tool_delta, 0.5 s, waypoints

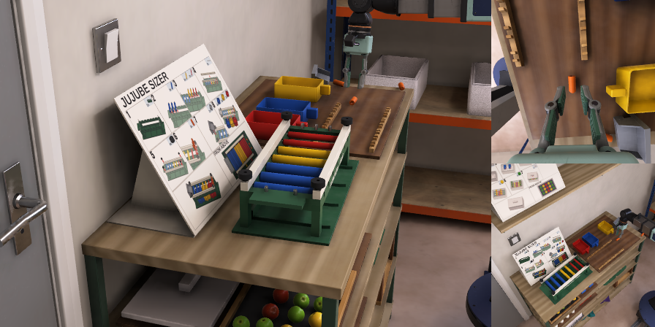R 303 606 1926, -8 98 -20, -93 0 37, 27. Base. Camera 1526, 0 41 91, 100 1 0

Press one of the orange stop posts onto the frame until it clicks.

R496500512500500499500 B501500500
